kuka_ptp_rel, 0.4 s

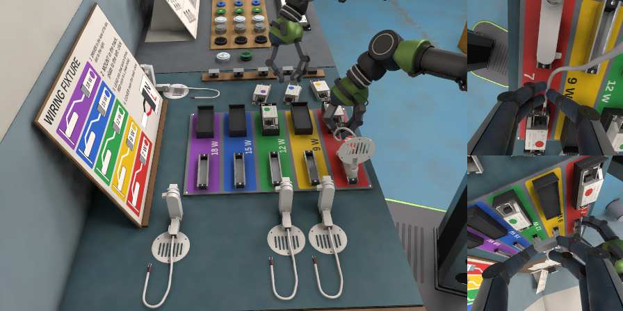R joints -19 8 81 -151 53 18, 503 59 149, -25 59 -77, -97 -15 20, 20, tips 0 -20 145, 12 24 147, -12 12 144. L joints -34 -21 100 138 60 69, 344 132 57, 3 7 -100, 93 35 5, 0, tips 0 10 145, 12 -5 147, -12 -6 147. Torso joints 802. Base. Camera 331 999 764, 24 -68 -69, -95 -31 -3

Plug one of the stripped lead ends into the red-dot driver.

R: PTP_REL {A1 0.03, A2 0.04, A3 -0.08, A4 0.04, A5 0.00, A6 -0.05}
R: GRIP(5.2)
L: PTP_REL {A1 -3.22, A2 -1.11, A3 -2.09, A4 -6.07, A5 -3.92, A6 8.18}
